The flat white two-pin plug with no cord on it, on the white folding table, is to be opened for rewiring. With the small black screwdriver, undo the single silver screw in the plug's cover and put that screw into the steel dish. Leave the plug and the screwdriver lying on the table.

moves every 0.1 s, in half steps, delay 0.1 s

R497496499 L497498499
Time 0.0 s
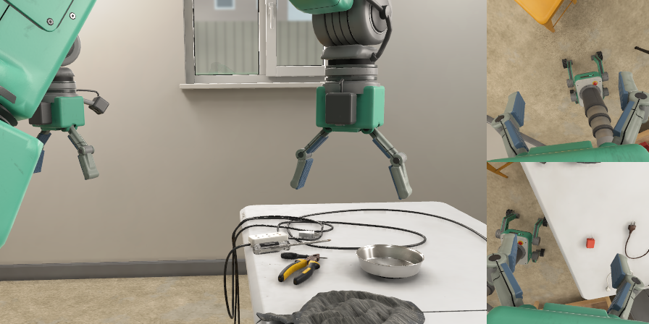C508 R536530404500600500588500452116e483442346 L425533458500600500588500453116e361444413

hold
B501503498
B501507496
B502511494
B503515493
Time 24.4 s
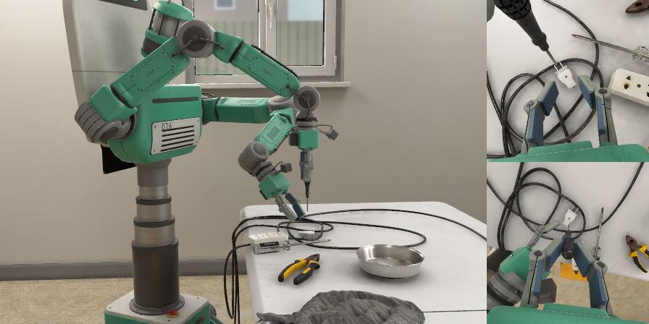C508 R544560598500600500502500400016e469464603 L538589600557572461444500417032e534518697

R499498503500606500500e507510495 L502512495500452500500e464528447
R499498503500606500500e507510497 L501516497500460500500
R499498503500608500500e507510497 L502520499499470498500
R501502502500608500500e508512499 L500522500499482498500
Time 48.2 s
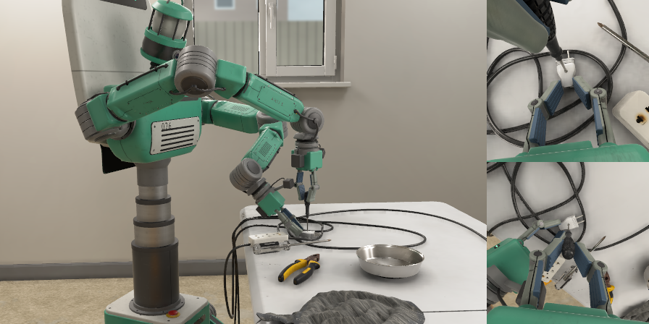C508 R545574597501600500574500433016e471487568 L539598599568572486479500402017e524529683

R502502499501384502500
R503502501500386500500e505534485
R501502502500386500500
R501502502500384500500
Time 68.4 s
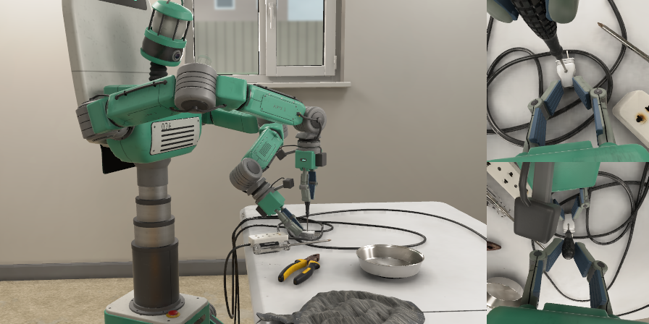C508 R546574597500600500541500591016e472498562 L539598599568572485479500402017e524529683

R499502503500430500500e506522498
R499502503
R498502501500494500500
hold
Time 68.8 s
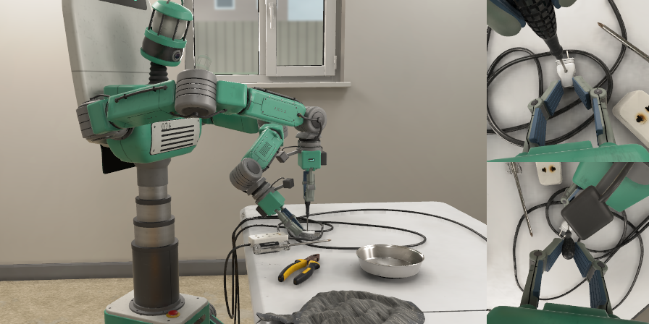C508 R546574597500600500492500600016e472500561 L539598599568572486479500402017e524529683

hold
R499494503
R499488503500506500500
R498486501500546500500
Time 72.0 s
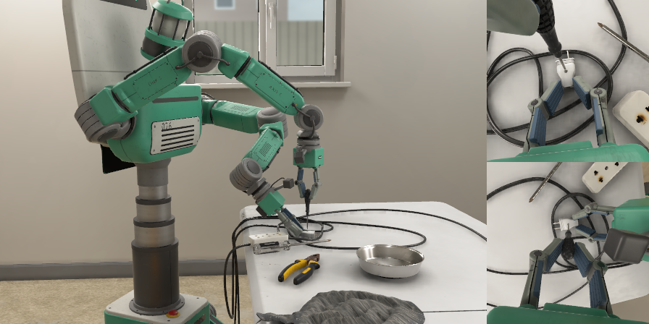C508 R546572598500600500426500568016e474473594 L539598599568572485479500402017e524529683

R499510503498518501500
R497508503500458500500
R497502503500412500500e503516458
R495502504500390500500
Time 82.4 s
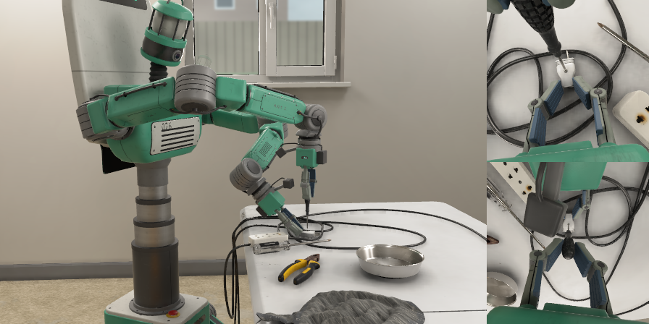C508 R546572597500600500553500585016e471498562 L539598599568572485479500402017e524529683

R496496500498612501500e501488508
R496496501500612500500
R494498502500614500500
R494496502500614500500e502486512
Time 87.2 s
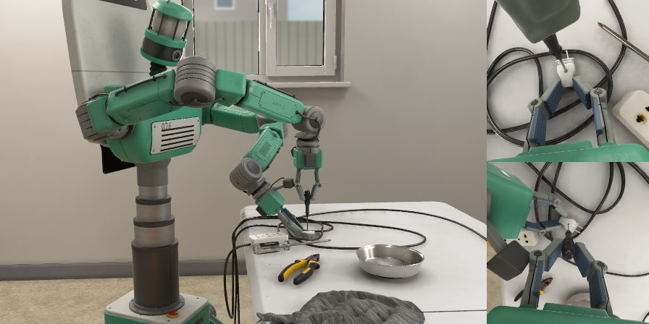C508 R546573597500600500598500520016e471493564 L539598599568572486479500402017e524529683

R501502502500386500500e506530493
R501502504500386500500
R501502504500384500500e504530494
R500502504500384500500
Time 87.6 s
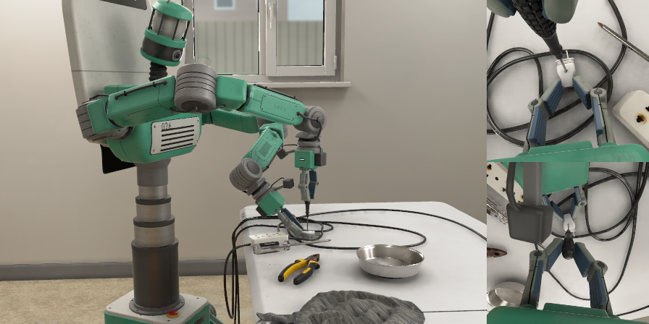C508 R546573597500600500551500586016e472497562 L539598599568572486479500402017e524529683

R500502504500392500500
R499502503500430500500
hold
R499502503500494500500
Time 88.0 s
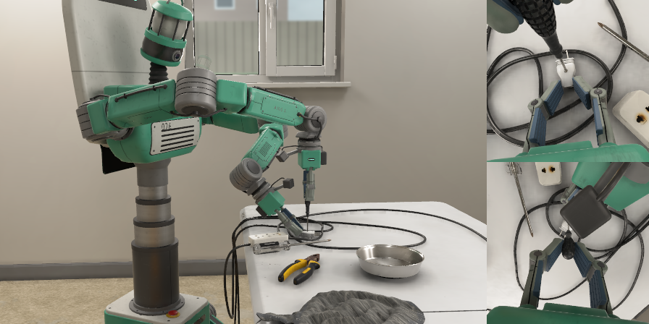C508 R546573597500600500492500600016e472499562 L539598599568572486479500402017e524529683

hold
hold
R498496501
R498488501500506500500e501508497
R498488501500544500500e500502500
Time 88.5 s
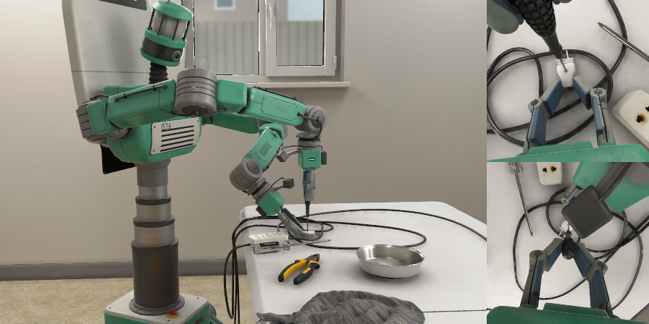C508 R546573597500600500492500600016e472499562 L539598599568572486479500402017e524529683

R497492499500588500500e502494506
R497494499500608500500e500490506
R498496501500612500500
R496496501500612500500
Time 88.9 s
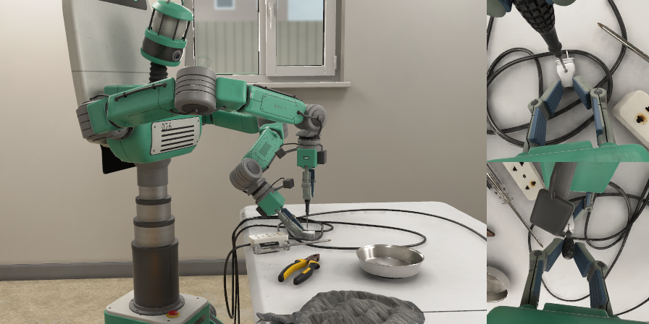C508 R546572597500600500543500590016e471498562 L539598599568572485479500402017e524529683

R496496501500612500500e501488508
R494496500500612500500
R494498502500612500500e501488508
R496496501498612501500
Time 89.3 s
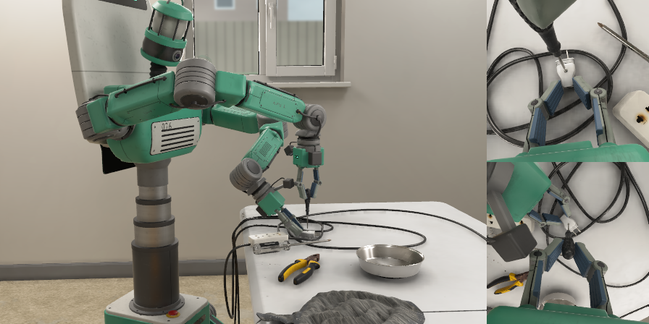C508 R546572597500600501596500529016e471494563 L539598599568572485479500402017e524529683

R497496503498612501500e503488514
R497496503500612500500
R495498504500606500500
R497502503500568500500
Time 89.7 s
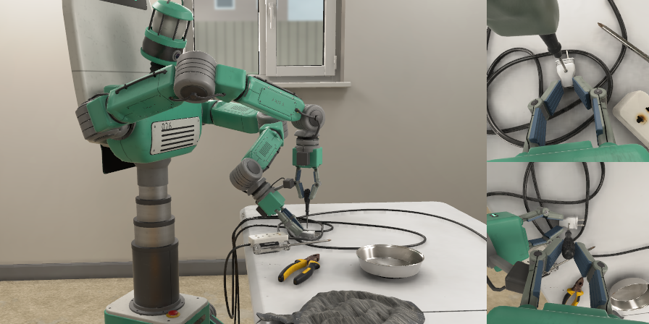C508 R545572597500600500586500449016e471489566 L539598599568572485479500402017e524529683

R499508503500516500500
R498508501500458500500e505526490
R500502500500412500500e505532485
R500502500500390500500
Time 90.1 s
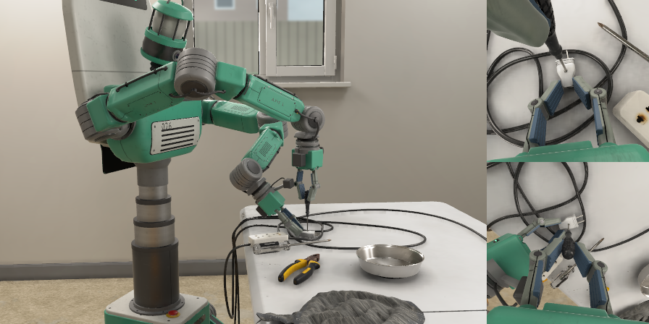C508 R545573597500600501577500436016e471489566 L539598599568572485479500402017e524529683

R500502500500386500500
R501502502498386501500e505532492
R501502502498386501500
R501502502500386500500
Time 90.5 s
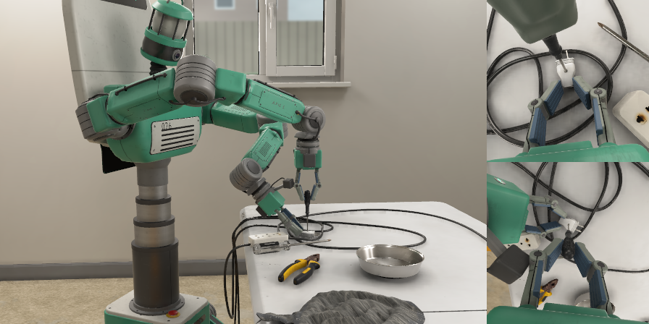C508 R545573597500600500599500511016e471493564 L539598599568572485479500402017e524529683

R501502502500386500500e503530492
R501502502500384500500
R501502504500384500500
R500502504500386500500e505526496
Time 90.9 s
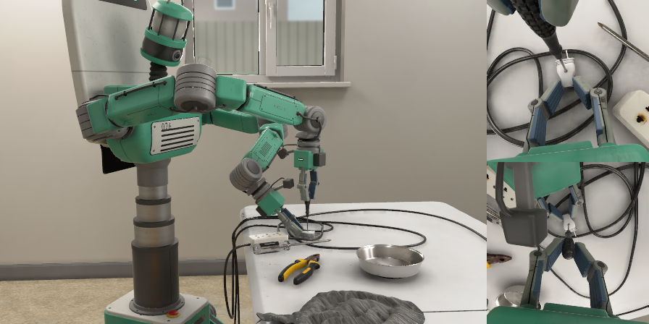C508 R546573597500600500559500581016e471498562 L539598599568572485479500402017e524529683

R498502505498394501500
R500502504500430500500
R499502503
R499502503500494500500
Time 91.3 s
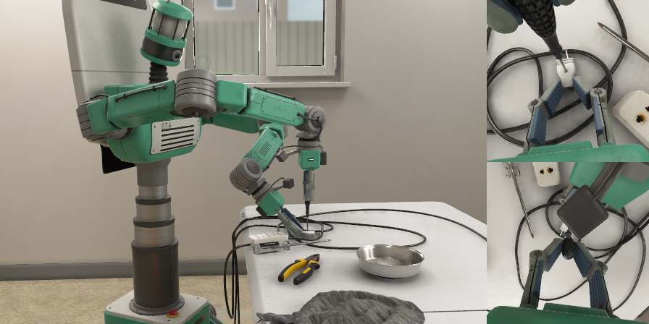C508 R546573597500600500494500600016e472500561 L539598599568572486479500402017e524529683

hold
R499500503
R498496501
R498488501 L499496503500500500515
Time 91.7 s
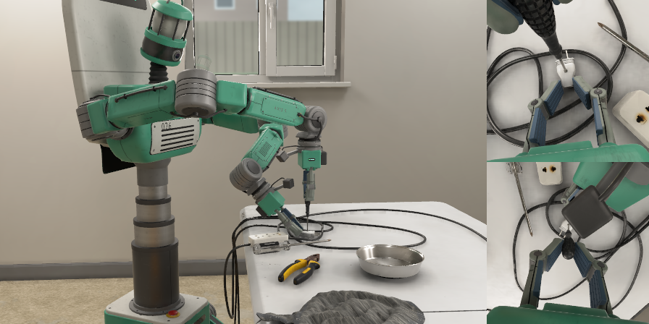C508 R546573597500600500492500600016e472500561 L539598599568572485479500402017e524529683

R498472501500502500500
R497460499500510500500
R498464488500534500500e494490496
R496476474500558500500e492494490
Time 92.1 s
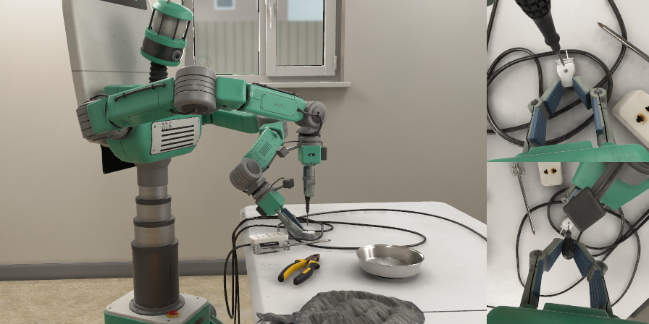C508 R546569597500600500495500600016e471497561 L539598599568572486479500402017e524529683

R497488465500578500500e491496488
R497492460500588500500e491496488
R497492460498590501500e493494492 L497492503
R496494461498590501500e493494492 L491486504
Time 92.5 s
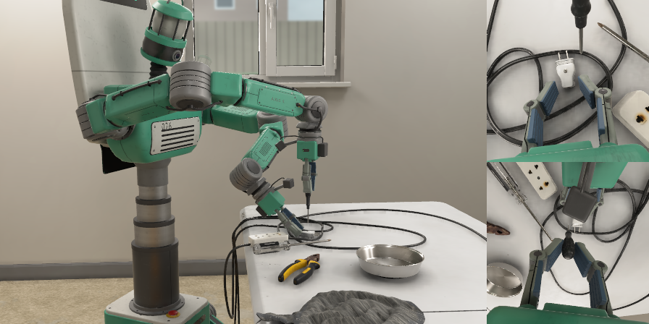C508 R546566590500600500546500589016e468495558 L539598599568572486479500402032e524529683

R496494461500592500500e493494492 L485474506
R496496461502592499500e492496490 L480464510500502500540
R497498460502592499500e489498489 L486462520500512500540
R497500460503590497500e488498485 L497466531500524500540
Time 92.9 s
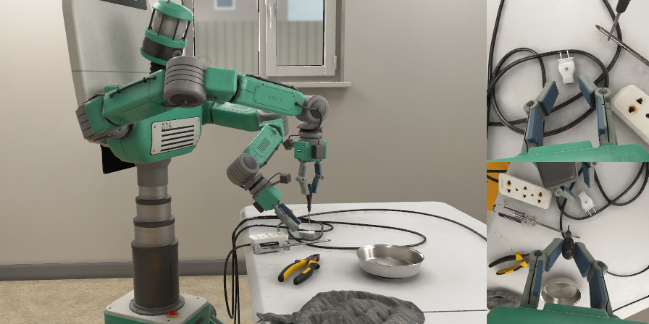C508 R545566581500600501592500540016e466493556 L536594600568572485478500402032e525526684

R498502462507590495500e484500481 L510472543500536500540
R498502462508590493500e481500478 L520478550500544500540
R496506463510590492500 L524480555500546500540
R497508460511590489500 L524480555501548502540
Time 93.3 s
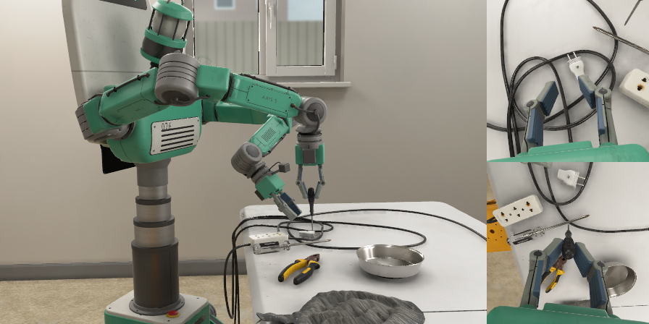C508 R545567572505600504597496475016e462491552 L538588608562572469455500411032e535518698

R497508460513590489500 L522480556501548502540
R497508460513590489500e476498477 L522480556501548502531e529476607
R497510460513590489500e477498479 L522480556501548502500
R498512462512588487500e482494486 L521480554500548500500
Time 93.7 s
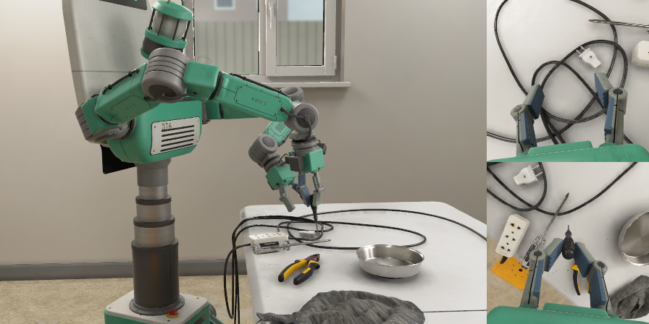C508 R545569563516598506559495420016e455489546 L543585619547573450427500432076e543511720

R498514467511578489500 L521480554500548500500
R496518474508562493500 L520480557501548502500
R498522484505536496500 L520480552501544502500
R499524496501514497500 L516482545501540502500
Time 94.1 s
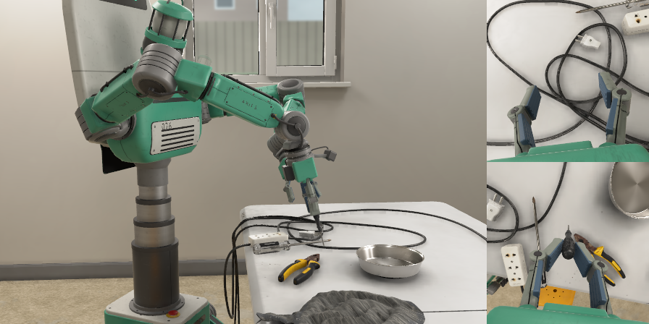C508 R544573555526596502507500400016e452487544 L548581631526573437408500462081e544503740

R498520501 L510486532500530500500
R499512503500500500507 L507490519500518500500
L502496510500508500500e492474486
R494500502 Le497492493
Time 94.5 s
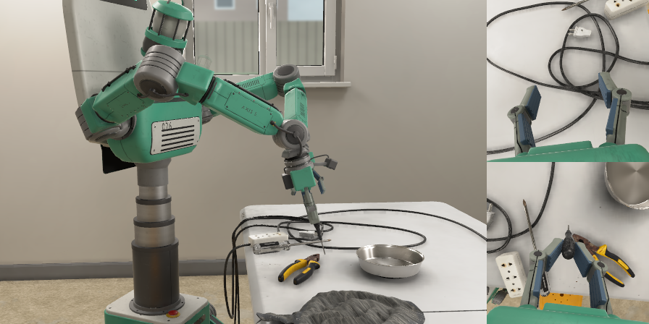C508 R544578554527596500500500400016e453488545 L551578638511573432401500484081e541490745

R484502502500500504500
R470506501499500509500
R464510501500500511500
R464516501500500511500 L498498501
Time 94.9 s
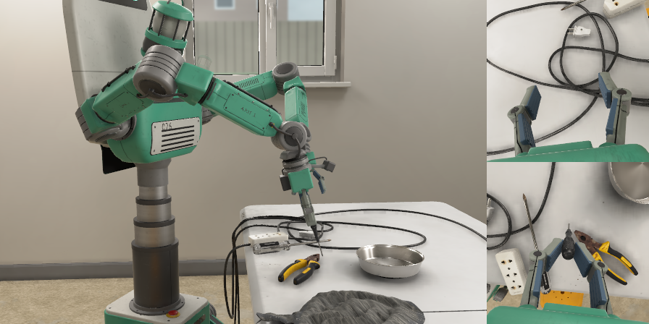C508 R541579554524597501500501400017e452488544 L551578638511573432401500484081e541490745

R468520500500500511500
R471524498501500513500e507518497
R474528499499500513500e510522498
R477528501498500511500
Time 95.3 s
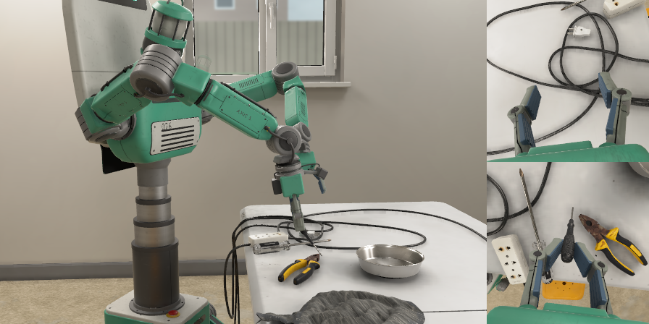C508 R535583554517599501500501400017e452488543 L551578638511573432401500484081e541489744

R477528502500500511500
R479528502500500511500
R484530502500500511500
R486532501500500511500
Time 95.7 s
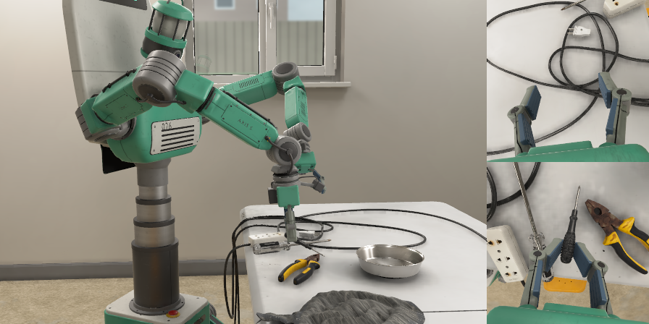C508 R530590554509600501500501400017e453491543 L551578638511573432401500484081e541489744

R490534502500500511500
R492532501500500511513
R496518501
R496504501499500503500
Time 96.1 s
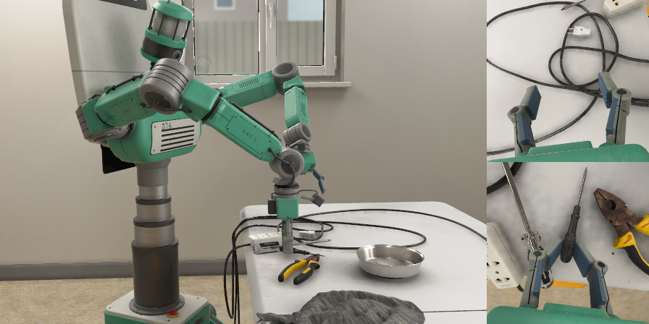C508 R528598554501600501500501400017e457496545 L551578638511573432401500484081e541489744

hold
hold
hold
hold
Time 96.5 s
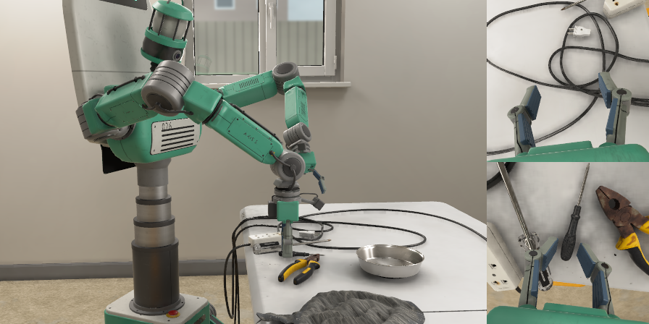C508 R528599554500600500500500400031e457497545 L551578638511573432401500484081e541489744

R499496503
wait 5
L496498500
hold
L496498501
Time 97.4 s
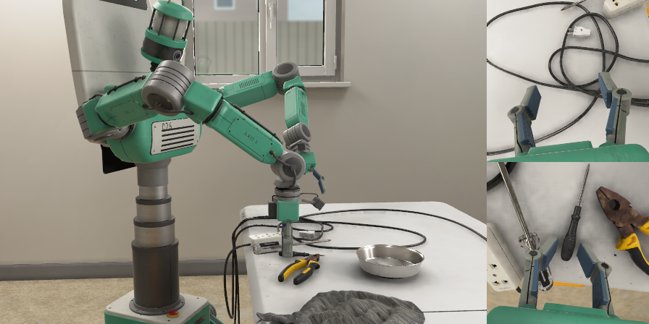C508 R528599554500600500500500400030e458497545 L551578638511573432401500484081e541490744

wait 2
R498488501
R498474501
R499456503e493486498
R501444508500500496512e488480496
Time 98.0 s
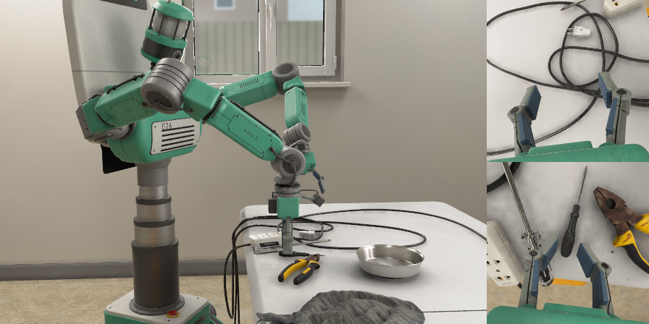C508 R528595554500600500500500400031e457495545 L551578638511573432401500484081e541490744

R507448523499504487500e487470501
R513462538496506480500e491470505
R518478553495506472500e499466515
R523490564497508465500e508464527
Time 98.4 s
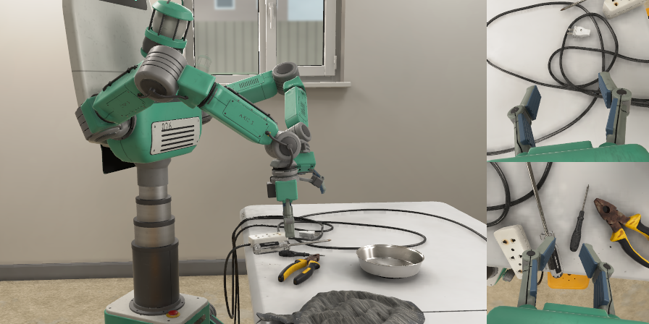C508 R530586560511599499497499400043e454488545 L551578638511573432401500484081e541490744

R525494570496510463500e517458543
R523494570496510463500e528454560
R521492565497508465500e531456569
R517494560498508468500e528480549
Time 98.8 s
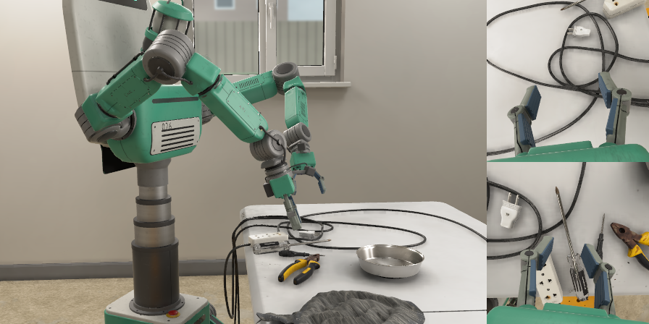C508 R536586574537593494490497401042e457478554 L551578638511573432401500484081e541490744

R518498562498508468500e520516512
R521498565497508465500
R524494566497508460500
R525492565497510460500
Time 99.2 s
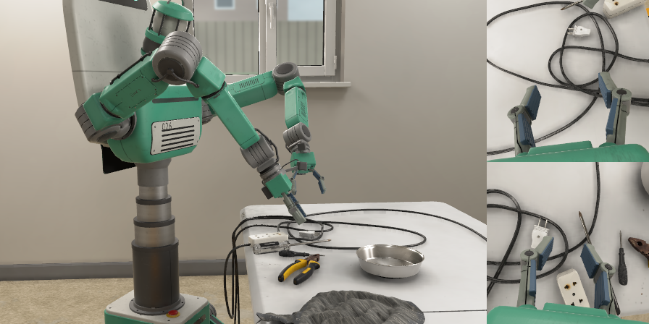C508 R540586588557581489484498401042e461479559 L551578638511573432401500484081e541490744

R521500554498508467500
R513516538499504477500
R505524519499502487500
R500522504
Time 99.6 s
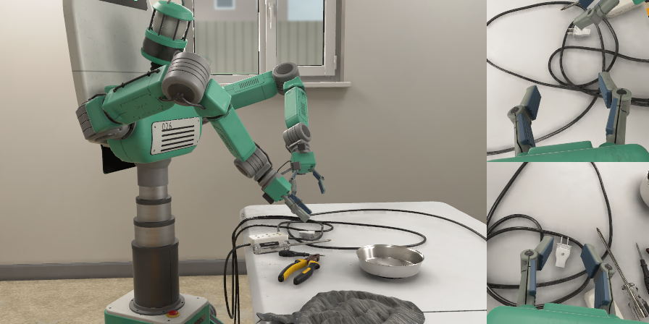C508 R545588598572568485479500402042e466491557 L551578638511573432401500484081e541490744

R497510499
R497502499
hold
hold
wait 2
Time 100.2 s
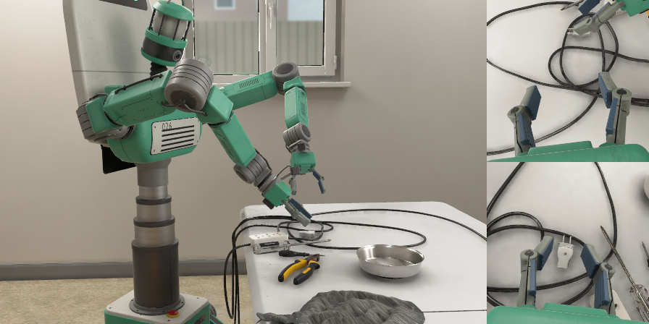C508 R545590598573567485479500402043e468495558 L551578638511573432401500484081e541490744

R497498497
hold
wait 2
R498500501
R498506501
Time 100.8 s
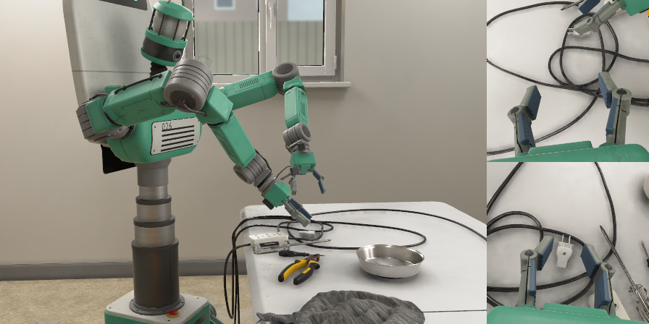C508 R545590598573567485479500402042e468495557 L551578638511573432401500484081e541490744

R498514501
R498522501
R498524501500502500500
R498522501
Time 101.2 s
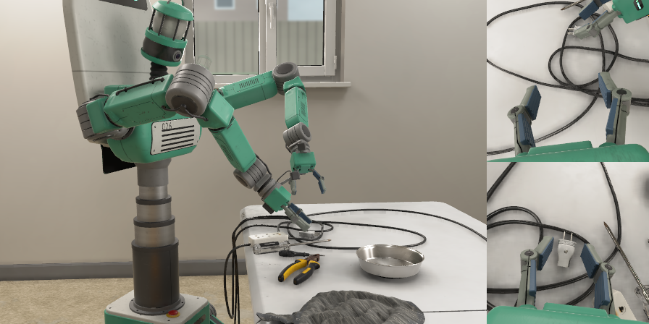C508 R545595598572567484479500402042e469498557 L551578638511573432401500484081e541490744

R498516501
R498510501
hold
R498500501
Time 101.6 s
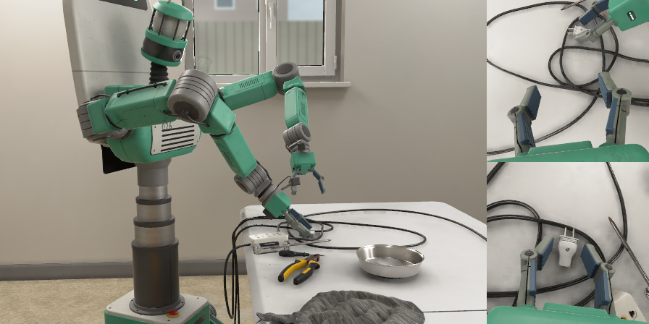C508 R545598598572567484478500402043e470502558 L551578638511573432401500484081e541490744

R497498499500500500478
hold
hold
R498496501
hold
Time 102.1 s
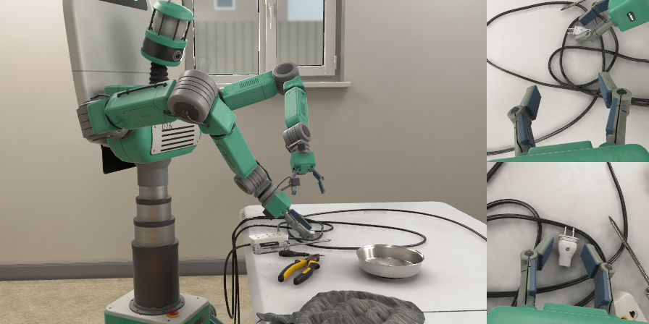C508 R545598598572567484478500402040e470502558 L551578638511573432401500484081e541490744

hold
hold
R498498501499500498492
hold
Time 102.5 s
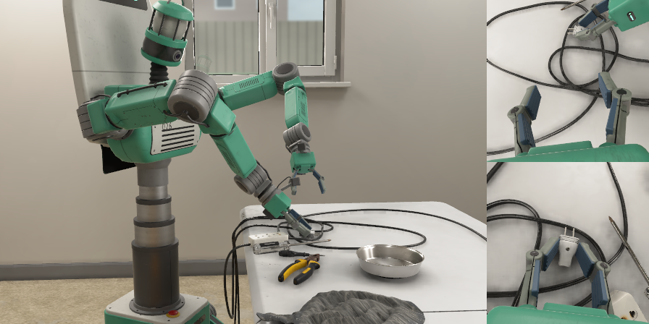C508 R545598598572567484478500402027e470502558 L551578638511573432401500484081e541490744

hold
hold
hold
R497494499
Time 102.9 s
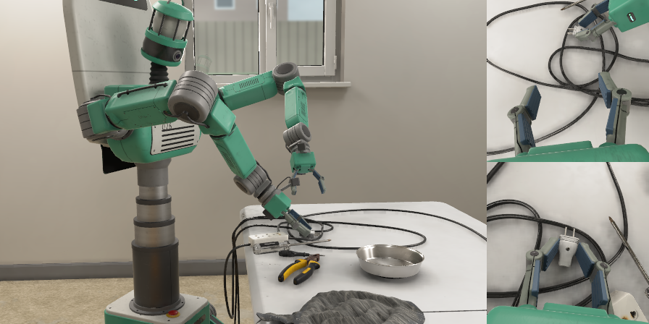C508 R545598598573567484478500402027e470502558 L551578638511573432401500484081e541490744

R497492499
R498488501
R498484501
R498476501
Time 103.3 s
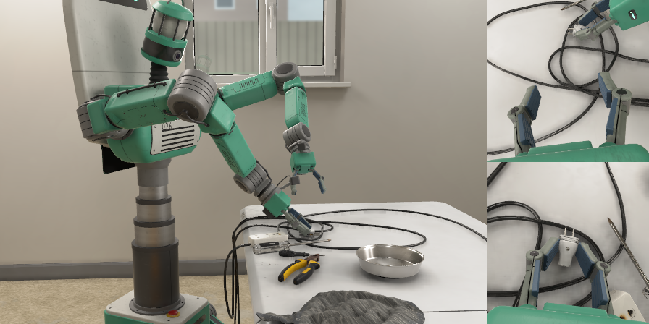C508 R545597598573567484478500402027e470501558 L551578638511573432401500484081e541490744

R497472499
R499476498
R500484500
R500490500
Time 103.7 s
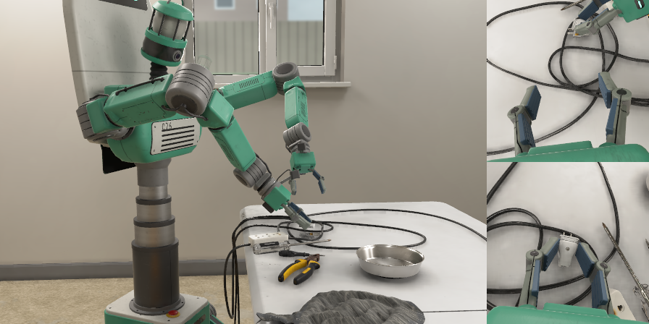C508 R545593598573567484478500402027e468498557 L551578638511573432401500484081e541490744

R498494501
hold
hold
R497490499495496504500
R497480499490488508500
